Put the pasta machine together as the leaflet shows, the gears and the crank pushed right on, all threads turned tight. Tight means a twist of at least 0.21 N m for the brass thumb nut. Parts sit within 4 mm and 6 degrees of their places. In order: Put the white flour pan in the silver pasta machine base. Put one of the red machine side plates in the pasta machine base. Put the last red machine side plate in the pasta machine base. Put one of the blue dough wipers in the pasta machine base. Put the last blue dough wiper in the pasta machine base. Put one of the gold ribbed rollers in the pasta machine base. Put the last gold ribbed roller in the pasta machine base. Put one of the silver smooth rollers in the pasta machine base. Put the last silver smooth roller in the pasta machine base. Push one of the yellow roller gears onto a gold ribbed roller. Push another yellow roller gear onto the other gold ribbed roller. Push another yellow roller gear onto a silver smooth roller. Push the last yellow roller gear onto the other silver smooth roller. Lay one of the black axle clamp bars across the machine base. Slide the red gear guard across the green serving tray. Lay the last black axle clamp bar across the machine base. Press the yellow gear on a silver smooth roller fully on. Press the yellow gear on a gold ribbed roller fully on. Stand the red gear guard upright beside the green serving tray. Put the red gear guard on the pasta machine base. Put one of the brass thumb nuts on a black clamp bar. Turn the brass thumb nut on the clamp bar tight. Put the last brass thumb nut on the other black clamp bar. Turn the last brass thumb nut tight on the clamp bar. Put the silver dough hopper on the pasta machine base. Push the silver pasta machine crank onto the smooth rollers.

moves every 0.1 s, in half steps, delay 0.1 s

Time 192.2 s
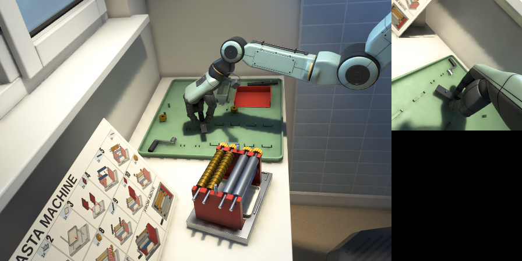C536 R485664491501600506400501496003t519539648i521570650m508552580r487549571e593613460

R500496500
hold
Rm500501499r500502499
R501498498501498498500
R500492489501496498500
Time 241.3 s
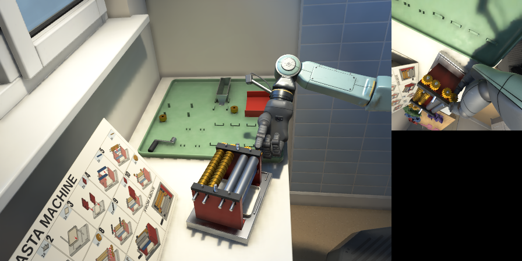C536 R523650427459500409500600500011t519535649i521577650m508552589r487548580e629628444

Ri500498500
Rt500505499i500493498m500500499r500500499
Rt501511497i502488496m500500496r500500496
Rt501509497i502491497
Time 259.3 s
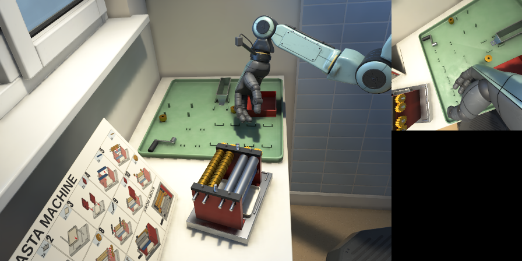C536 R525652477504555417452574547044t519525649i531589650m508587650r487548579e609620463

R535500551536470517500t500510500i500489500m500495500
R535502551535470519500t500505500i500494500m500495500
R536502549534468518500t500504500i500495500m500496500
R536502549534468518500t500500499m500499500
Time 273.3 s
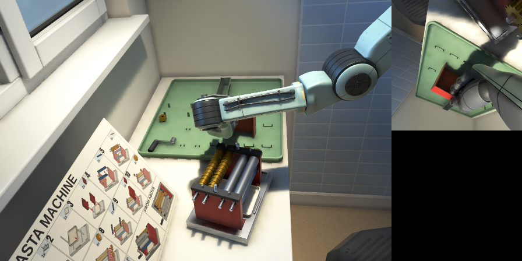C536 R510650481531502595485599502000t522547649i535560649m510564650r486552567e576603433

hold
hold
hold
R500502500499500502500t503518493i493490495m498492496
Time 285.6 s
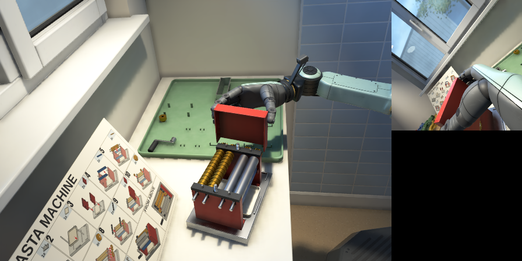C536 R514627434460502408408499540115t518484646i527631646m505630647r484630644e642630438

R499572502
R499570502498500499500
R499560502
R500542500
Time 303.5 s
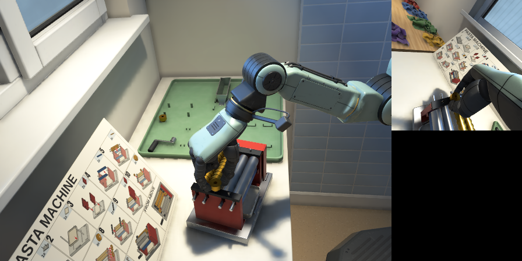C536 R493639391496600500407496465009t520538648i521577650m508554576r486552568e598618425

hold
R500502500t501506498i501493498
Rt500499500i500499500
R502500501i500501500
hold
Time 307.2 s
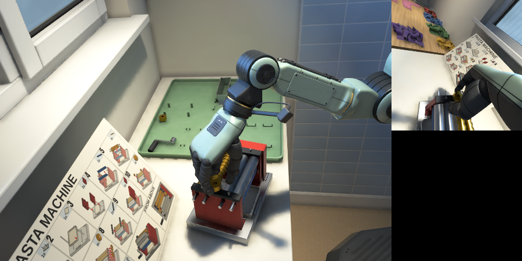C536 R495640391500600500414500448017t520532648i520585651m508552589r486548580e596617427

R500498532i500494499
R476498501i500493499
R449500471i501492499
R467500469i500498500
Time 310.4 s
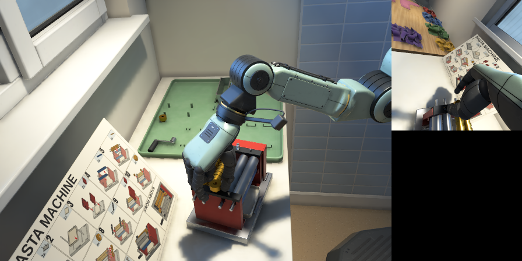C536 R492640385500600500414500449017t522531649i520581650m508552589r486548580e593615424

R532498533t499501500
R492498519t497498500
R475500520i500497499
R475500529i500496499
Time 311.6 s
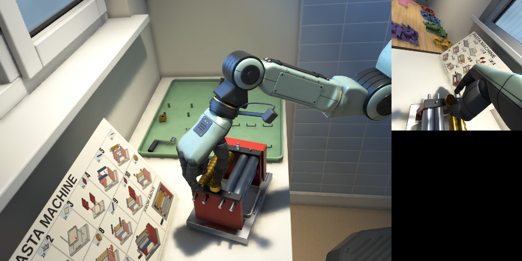C536 R490640391500600500414500449018t516529649i520580650m508552589r486548580e591614426

R507500466
R500500470t505504500
R524500499t504506500
R551500529t502507499
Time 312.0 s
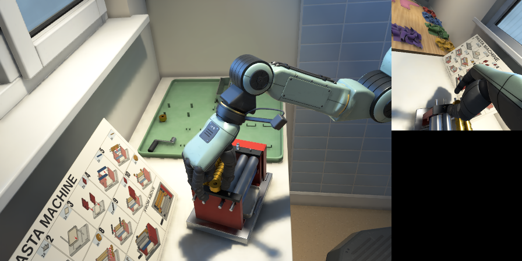C536 R493639385500600500414500449019t521528649i521581650m508552589r486548580e593615424

R531500530t500502500
R493498517t498499500
R475500520
R475500529i499496499
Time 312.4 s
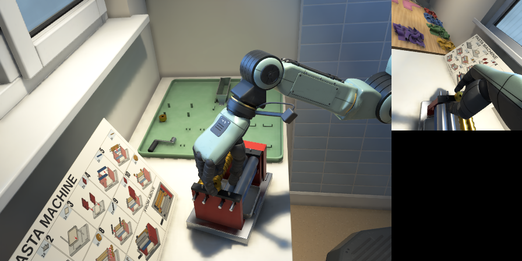C536 R497639390499600500414499448017t520532649i521584651m508552589r486548580e598618426

R492500536
R502498533i499495499
R476498501i500493499
R448500470i500492499
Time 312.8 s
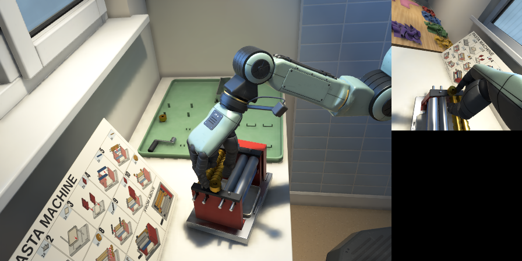C536 R494639396499600500414499449017t520531649i520584650m508552589r486548580e596617429

R467500469i500498500
R507502483i500501500
R526498485i500502500
R523498475t505503499i500502500
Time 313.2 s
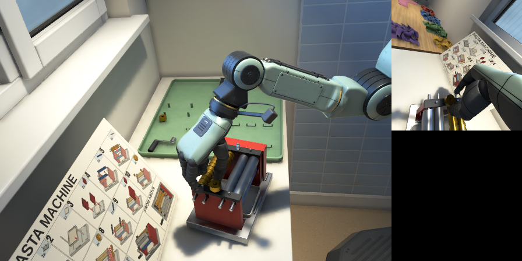C536 R490640391500600500414500449018t516529649i520580650m508552589r486548580e591614426

R507500466
R500502468t505504499
R524500499t504506499
R551498529t502507499
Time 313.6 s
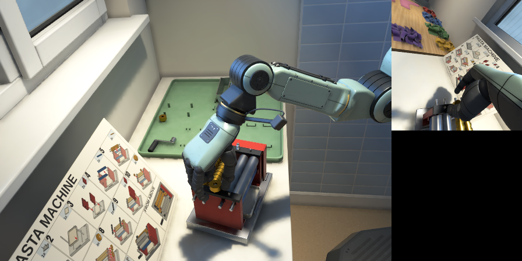C536 R493640385500600500414500449019t521529649i520581650m508552589r486548580e593615424

R531498530t500502500
R494498515t498499500
R482502508t498498501
R487502505i499496500
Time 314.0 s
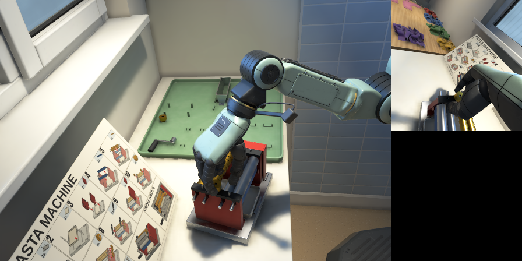C536 R497639389499600500414499449016t521532648i521583650m508552589r486548580e597618426

Ri499497500
Ri499497500
Ri499496499
R495500511
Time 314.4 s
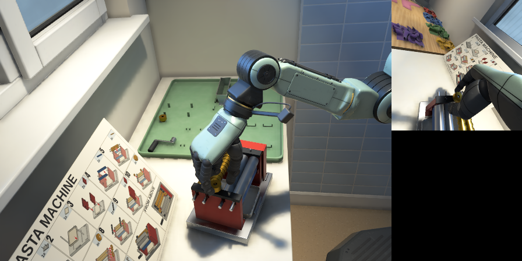C536 R496639390499600500414499449018t520531649i520584651m508552589r486548580e597617426

R488500523i500494499
R493500534i500493499
R502500538i500493498
R485500511i501491498
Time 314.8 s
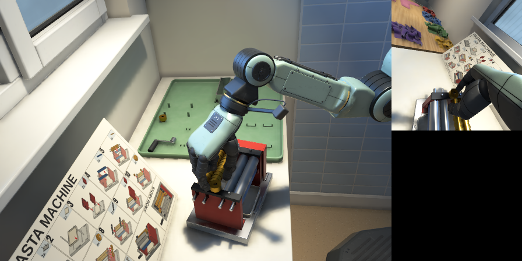C536 R494639394499600500414499449019t520531649i519585651m508552589r486548580e596617428

R452500476
R459498468i500495499
R499500480i500502501
R522500483i499504501
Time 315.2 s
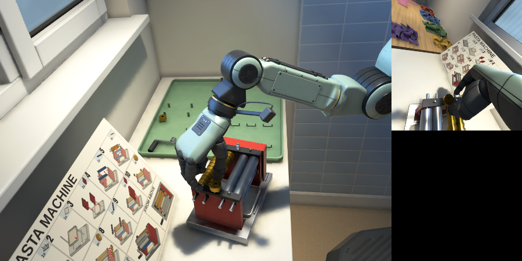C536 R488640391500600500414500449017t518528649i521576649m508552589r486548580e590613427

R524500478
R510498470t504504499
R497500464i500501500
R513500488t503506499i500501500
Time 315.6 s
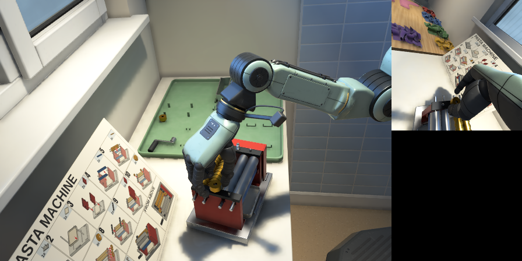C536 R492639387500600500414500449020t519527649i520580650m508552589r486548580e593615425

R547500523
R540500534t500503500
R504498521t499499500
R478500517t498498500
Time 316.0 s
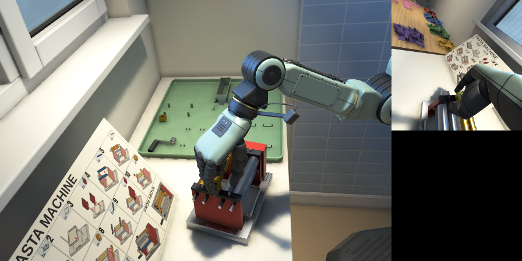C536 R498639389499600500414499449016t521533648i521585651m508552589r486548580e598618426

R472500525i499496499
R486500533i499495499
R503498536
R487498512i500494499
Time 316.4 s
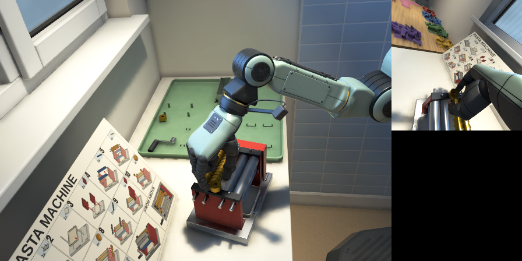C536 R494640394500600500414500449018t519532648i519585651m508552589r486548580e596617428

R451500478i501492498
R457500467i500496499
R498502480i500501500
R524500484
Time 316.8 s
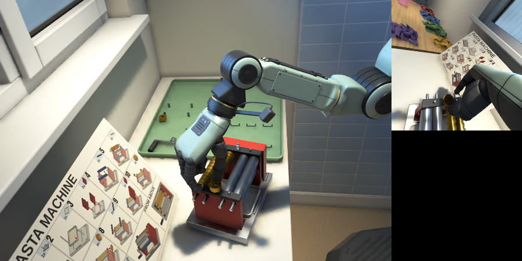C536 R488640391500600500414500449017t517529649i520579649m508552589r486548580e590613427

R527498476t504503500i500502501
R513498469
R497500464t505504500
R513500488
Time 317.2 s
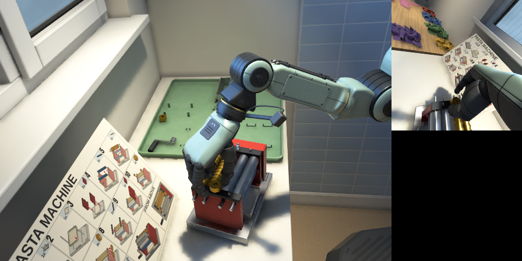C536 R492639387500600500414500449020t518527649i520581650m508552589r486548580e593615425

R547500523t502507500
R540500534t500503500
R504498521t499500500
R478500517t498498499
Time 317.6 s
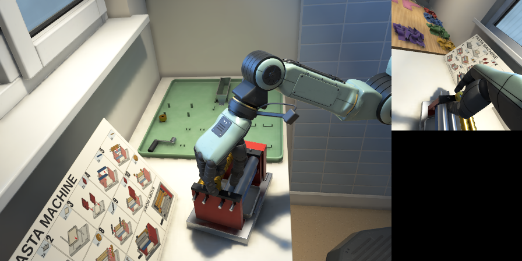C536 R498639389499600500414499449016t521533649i521585651m508552589r486548580e598618426

R472500525i499496499
R486500533t499499500
R503498536i499495498
R487498512
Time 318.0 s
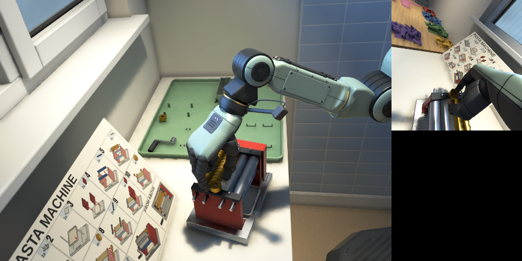C536 R494640394500600500414500449018t520531648i520585651m508552589r486548580e596617428

R451500478i500492498
R459500468i500496500
R499502480i500501501
R522500483
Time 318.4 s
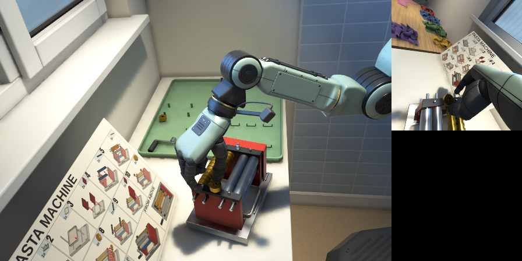C536 R489640391500600500414500449017t517529649i520579650m508552589r486548580e591614426

R525498476
R515498478t505503500
R503500486
Rt504505499
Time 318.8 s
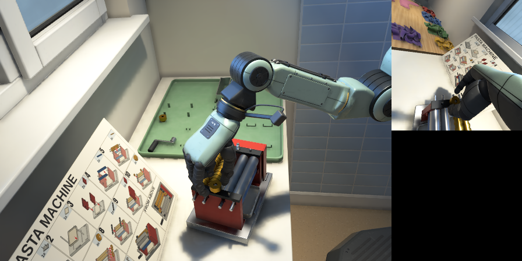C536 R492639388499600500414500449019t518528649i520581650m508552589r486548580e593615425

Rt503506499
Rt501506499
R497498490t500506499
R492498477t499506499
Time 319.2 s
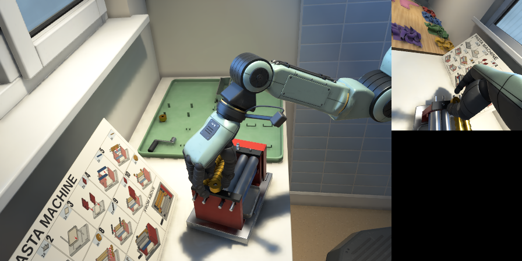C536 R492640388500600500414500449018t522530649i520581650m508552589r486548580e593615425

R514500493
R548500524
R540500534t498502499
R502498520t499497500
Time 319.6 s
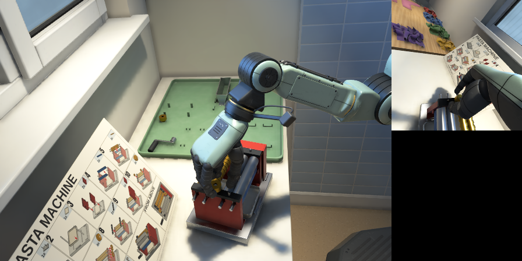C536 R498640388499600500414499449013t521535648i520582650m508552589r486548580e597617426

R478500517
R474500526t499497501i499496499
R486502533i499495499
R503500536
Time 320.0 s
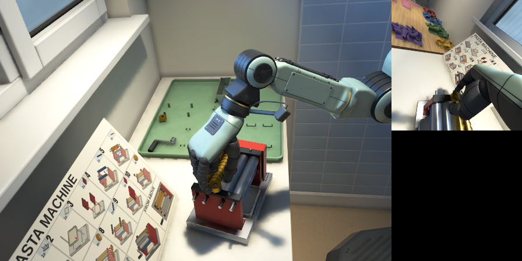C536 R494640392500600500414500449018t520532648i520585651m508552589r486548580e596617427

R487498512i500494499
R451500478i500492499
R459500468i500496499
R499502480i500501500
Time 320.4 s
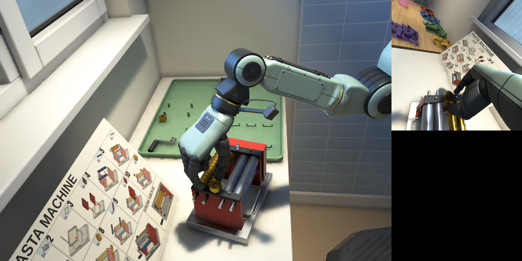C536 R488639392500600500414500449015t519531649i520579650m508552589r486548580e592614427

R522500483
R524498478t504502500
R513498469t505503499i500502500
R497500464t505504499
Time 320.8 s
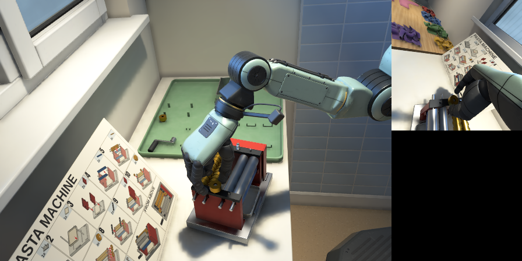C536 R492639389499600500414500449019t517528649i520580650m508552589r486548580e593615426

R513500488t505506499
R547498523t503509499
R541500532t500503500
R504498521t498499500
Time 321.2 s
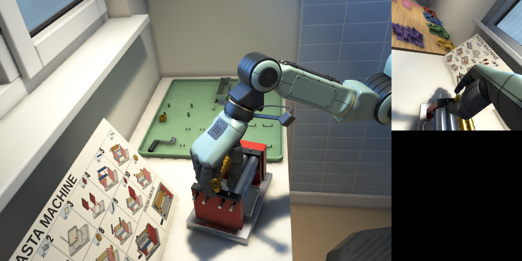C536 R498640389499600500414500449015t522533648i520582650m508552589r486548580e597617426

R478500517
R473502524i499495499
R488502534i499494500
R503500536
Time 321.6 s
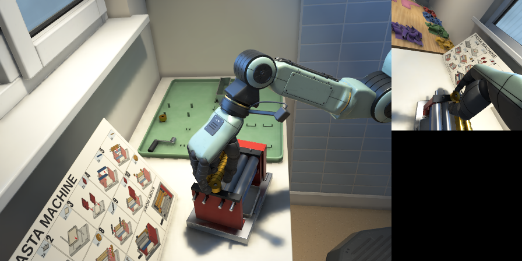C536 R494640392500600500414500449017t520532648i520584650m508552589r486548580e596617427

R485498511i500493499
R452500476i500492499
R460500466i500497499
R499500480i500501500
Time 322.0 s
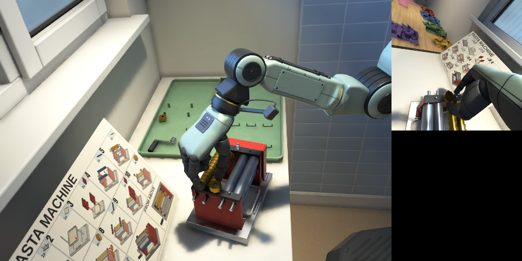C536 R488639392500600500414500449015t520531648i520578650m508552589r486548580e592614427

R521498485i500503500
R524498478
R513500469t504504500
R497502464
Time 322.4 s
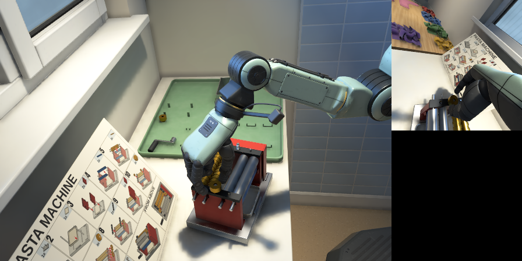C536 R492639389499600500414500449019t518528649i521581650m508552589r486548580e593615426

R497502492t503506500
R508500529t502508499
R511498537t499507499
R506498522
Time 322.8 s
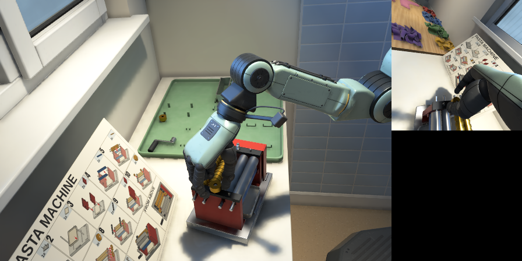C536 R493639390499600500414499449014t522533649i521581650m508552589r486548580e594616426

Rt497501500
Rt498497500
hold
hold
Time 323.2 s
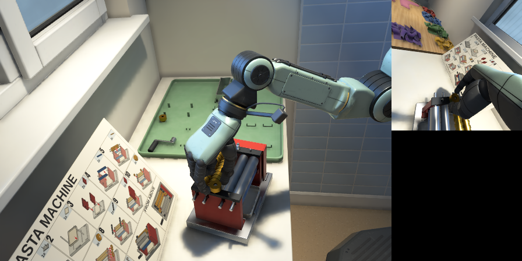C536 R493640390500600500414500449014t520533649i521581650m508552589r486548580e594616426

hold
hold
R500502500
R499504502t500501500i500499500
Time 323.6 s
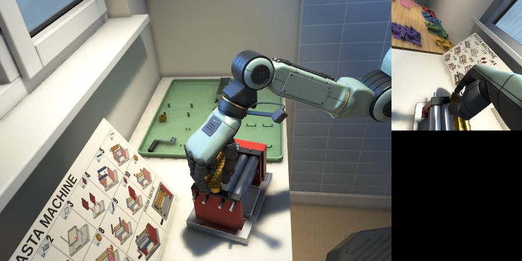C536 R493640390500600500414500449016t519531648i521581650m508552589r486548580e594616426

R499504502t500505500i500496500
R499502502
Rt500504500i500496500
R500500500500502500500t500499500i500499500
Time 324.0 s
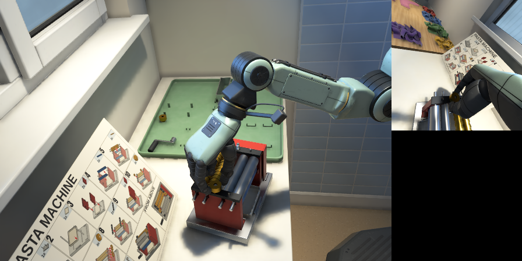C536 R493640391500600500414500449011t520535649i521578650m508552589r486548580e595616427

Rt500507498i501492498m500500499r500500499
Rt501516495i502484495m500500496r500500496
R500500500500498500500t502522493i503478493
Rm500500496r500500496
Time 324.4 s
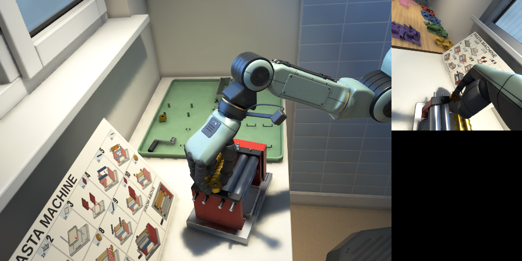C536 R493640391500600500414500450009t520536648i521576650m508552587r486549577e595616426

Rt502521494m500500496r500500497
Rm500500496r500500497
R502500501500504500500m500500496r500501497
R502500501500518500500t502521493m500500496r500501497
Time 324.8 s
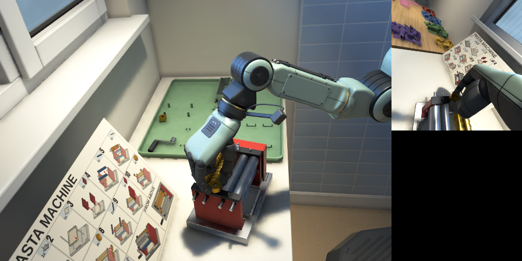C536 R493640391500600500414500449008t520537648i521576650m508552582r486549573e595616427

R500500500500532500500
R500500500500538500500i504479493m500500497r500501497
R499500502500540500500
R499500502500540500500m500501498r500501497
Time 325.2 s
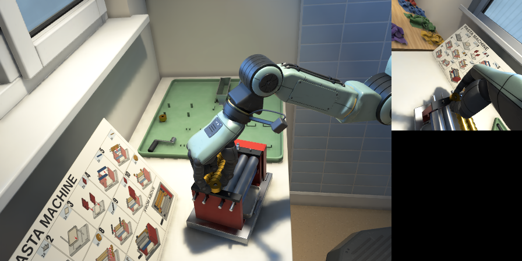C536 R493640390500600500404500472008t517537648i521576650m509552578r486550570e597617425

R499500502501538498500
R500500500503524499500t506521494i502480493m500502498r500501499
R500500500502508501500
hold
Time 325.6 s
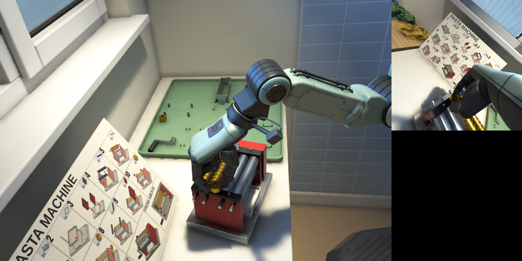C536 R493640390500600500400500494009t516537648i522575650m509554576r486551568e598617422

R501500503t508522493
hold
hold
R501500503500514500500
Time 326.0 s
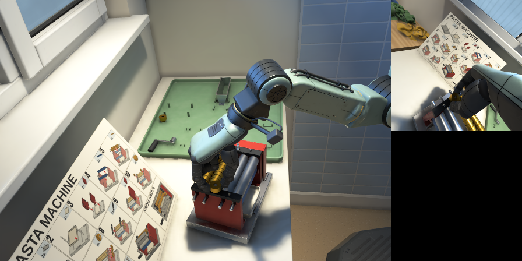C536 R493640391500600500400500493009t518537648i522575650m509555575r486551568e598617422

R501500503500526500500
R500500500500530500500
R500500500500530500500
R500500500500530500500
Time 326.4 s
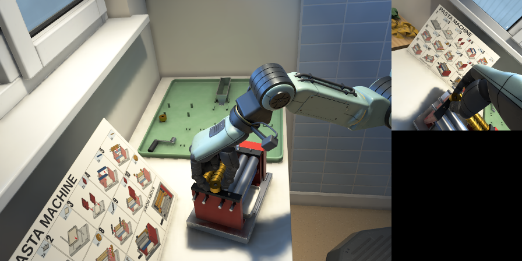C536 R493640391500600500401500512009t517537648i522575650m509555575r486551568e598617420

R499500502501528498500t509522493
R499500502501518498500
hold
hold
